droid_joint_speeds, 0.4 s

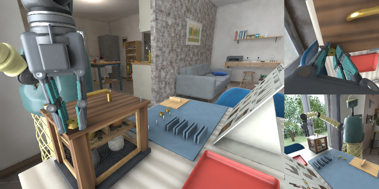R joints 145 50 33 98 -59 -77 -113, 732 -411 214, 0 0 -100, 62 78 0, 20. Torso joints 490. Base. Camera 970 -546 328, -49 82 -29, 86 50 -3

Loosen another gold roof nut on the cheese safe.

[0.06, -0.06, -0.11, 0.00, 0.07, 0.06, 0.69, 0.71, 0.000, 0.000, 0.000, 0.000]
